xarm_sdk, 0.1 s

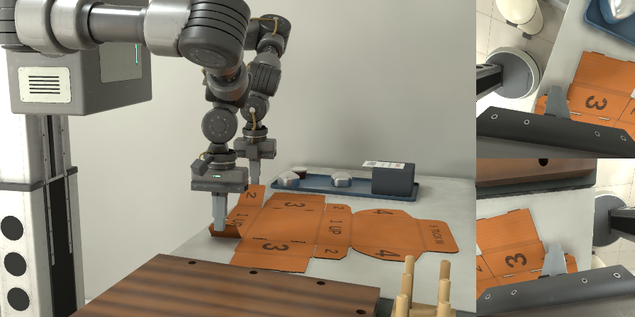R 397 -127 54, 0 -6 -100, -100 0 0, 0. L 394 251 52, -1 6 -100, 100 0 -1, 0. Base. Camera 679 -1144 410, -23 95 -20, 97 23 0
right.set_servo_cartesian([396.7, -127.2, 53.8, -180.0, -3.2, -89.9])
right.set_gripper_position(0)
left.set_servo_cartesian([393.8, 250.7, 52.1, -179.6, -3.2, 90.2])
left.set_gripper_position(0)
base.move(0.0, 0.0, 0.0)

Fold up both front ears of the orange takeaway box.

right.set_servo_cartesian([397.3, -104.2, 69.7, -179.9, 0.9, -89.9])
left.set_servo_cartesian([395.6, 227.3, 68.0, -179.6, 0.9, 90.2])
left.set_gripper_position(1)
